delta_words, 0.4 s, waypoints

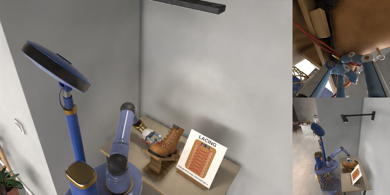R 114 1226 1169, 67 25 -70, 21 -97 -15, 14, tips 0 27 99, 7 4 132, -8 3 133. Base. Camera 2174, 1 57 82, 100 -2 0

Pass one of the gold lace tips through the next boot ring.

R right 2 down 2 near 3 tipaway 0 close 4t500500499i494501500m503499500 B500500500
